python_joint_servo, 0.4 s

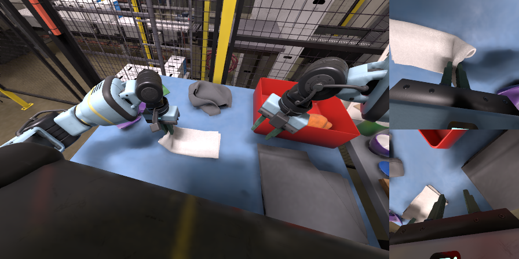R joints 138 37 -117 107 -72 63 -93, 484 -141 139, 0 18 -98, -41 -90 -16, 43. L joints 80 43 -55 116 72 -103 -112, 447 192 73, 0 -10 -99, -9 99 -10, 11. Torso joints 407. Base. Head 14 54. Camera 184 18 502, 56 14 -81, 25 -97 0
right.servo_j([2.415, 0.646, -2.044, 1.876, -1.257, 1.103, -1.626])
right.gripper.move(0.043)
left.servo_j([1.391, 0.748, -0.959, 2.030, 1.251, -1.792, -1.955])
left.gripper.move(0.011)
torso.move(0.407)
base.move(0.000, 0.000, 0.000)
head.move(0.251, 0.951)

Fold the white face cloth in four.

right.servo_j([2.417, 0.648, -2.043, 1.876, -1.256, 1.105, -1.627])
right.gripper.move(0.044)
left.servo_j([1.459, 0.721, -1.019, 2.024, 1.268, -1.801, -1.908])
left.gripper.move(0.005)
torso.move(0.406)
